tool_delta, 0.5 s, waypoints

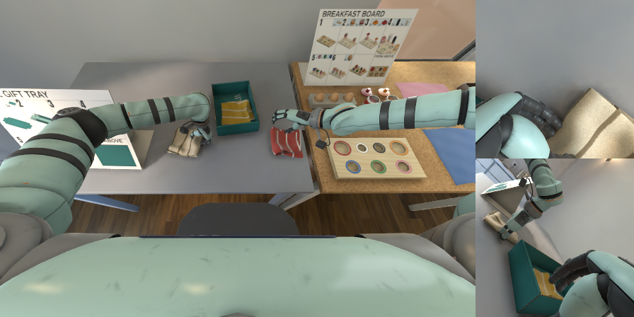R 159 481 363, -36 91 20, -79 -41 46, 47, tips 13 9 105, 18 69 106, 3 69 106. L -173 576 362, -66 75 11, -74 -67 13, 33, tips 12 -17 105, 18 -63 105, 3 -63 105. Base. Head 0 60. Camera 1403, 0 90 43, 100 0 0

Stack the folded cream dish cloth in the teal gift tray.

R500500500i500500500m500500500 L500503504501500500501t500500500i500500500m500500500 B500500500
